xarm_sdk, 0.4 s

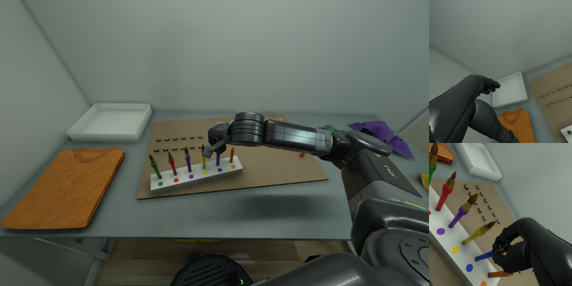R 442 -152 953, 11 -8 -99, 95 29 9, 4, tips 15 36 124, 24 53 124, 6 58 123, -10 43 56, -22 42 51. L 521 154 1372, 0 0 -100, -100 0 0, 96, tips 15 12 123, 21 -106 124, 4 -106 125, -13 -107 122, -28 -104 102. Base. Head -17 44. Camera 90 -24 1376, 66 -21 -72, -29 -96 1
right.set_servo_cartesian([442.5, -151.6, 953.2, 175.0, 6.3, 106.4])
right.set_gripper_position(36)
right.move_thumb(15.1, 36.5, 123.9)
right.move_index(23.6, 53.3, 124.3)
right.move_middle(5.7, 57.8, 123.1)
right.move_ring(-9.9, 42.9, 56.0)
right.move_little(-22.1, 41.6, 50.6)
left.set_servo_cartesian([521.2, 153.6, 1372.1, 179.9, -0.1, -90.0])
left.set_gripper_position(850)
left.move_thumb(15.0, 12.0, 123.1)
left.move_index(21.1, -105.7, 124.2)
left.move_middle(4.0, -106.2, 125.3)
left.move_ring(-12.5, -106.9, 121.5)
left.move_little(-28.1, -104.4, 102.2)
base.move(0.0, 0.0, 0.0)
head.move(-17.1, 43.7)

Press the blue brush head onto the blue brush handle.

right.set_servo_cartesian([444.3, -153.4, 951.8, 176.2, 6.2, 106.5])
right.set_gripper_position(0)
right.move_thumb(15.3, 47.7, 120.3)
right.move_index(22.8, 50.3, 123.2)
right.move_middle(5.8, 52.6, 123.2)
right.move_ring(-10.8, 42.9, 55.2)
right.move_little(-21.7, 41.6, 50.6)
left.set_servo_cartesian([525.2, 152.2, 1370.7, 179.8, 0.0, -90.0])
base.move(0.1, 0.1, 0.0)
